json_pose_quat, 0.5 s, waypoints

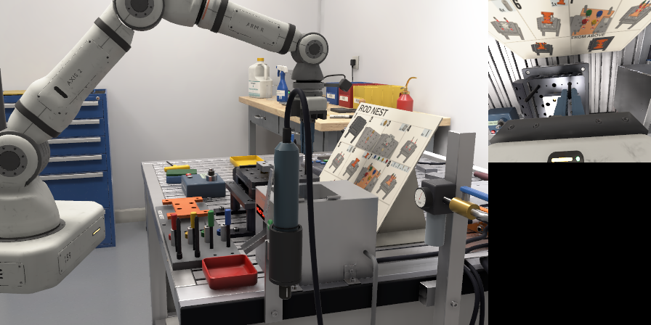R 663 168 979, 0 0 -100, 34 -94 0, 7. Camera 627 -976 1190, -9 97 -21, 100 9 -1
{"arm": {"position": [0.663, 0.168, 0.979], "rotation": [0.000, -0.985, -0.171, 0.001], "gripper": 0.007}}

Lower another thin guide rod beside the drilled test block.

{"arm": {"position": [0.662, 0.167, 1.000], "rotation": [0.000, -0.985, -0.171, 0.002], "gripper": 0.022}}
